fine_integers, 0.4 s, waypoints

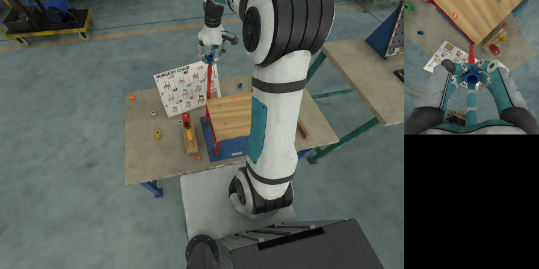R 630 2 522, 0 0 -100, 17 99 0, 24, tips 0 -20 147, 20 -6 147, 12 16 147, -11 16 147, -19 -6 146. Base. Head -12 62. Camera 6 174 1033, 46 -10 -88, -21 -98 0
62992,161,52154,2703,31273,62,2395,0,-2019,14683,1991,-645,14723,1214,1639,14716,-1133,1568,14715,-1850,-621,14626,0,0,0,-2104,10818

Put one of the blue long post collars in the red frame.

63252,196,47051,2828,31143,1563,922,0,-1309,14365,990,-345,14123,614,739,14116,-346,685,14133,-1050,-421,14226,-7,-13,0,-2084,10816
